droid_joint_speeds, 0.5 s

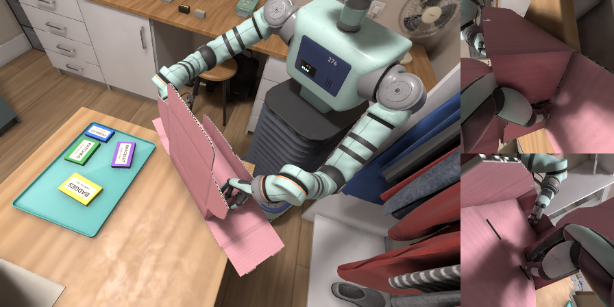R joints 53 35 -24 86 107 -68 -41, 598 -63 863, 30 39 -87, 5 91 42, 4, tips 13 32 104, 18 48 106, 4 48 105. L joints 46 12 6 98 76 -109 -51, 612 147 857, 63 3 -78, 3 100 7, 0, tips 12 -30 105, 17 -41 105, 3 -42 104. Torso joints 171. Base. Camera 821 302 1439, -46 -38 -80, -77 62 14

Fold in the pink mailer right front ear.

[-0.17, 0.13, 0.10, 0.17, -0.07, 0.12, 0.09, 0.95, 0.000, 0.000, 0.000, 0.000, 0.000, 0.000, -0.002, -0.002, 0.000, 0.00, 0.00, 0.00, 0.00, 0.00, 0.00, 0.00, 1.00, 0.000, 0.000, 0.000, 0.000, 0.000, 0.000, 0.000, 0.000, 0.000, 0.000, 0.000, 0.000, 0.000]
